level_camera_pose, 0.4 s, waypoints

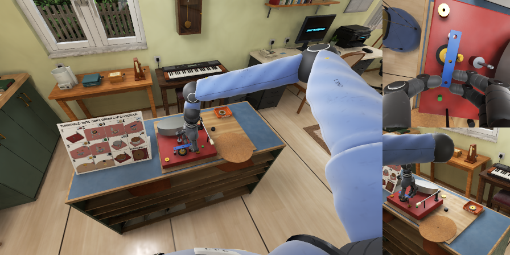R -9 718 545, -4 100 2, -41 -4 91, 16, tips 0 -20 158, 15 21 160, -15 17 160. Base. Head -7 46. Camera 1676, 0 72 69, 100 0 0
R498680386496600502459496591016t500500500i500500500m500500500 B500500500 E500500

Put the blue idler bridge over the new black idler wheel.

R497681384495600503460495592001t500503499i500496498m500497499
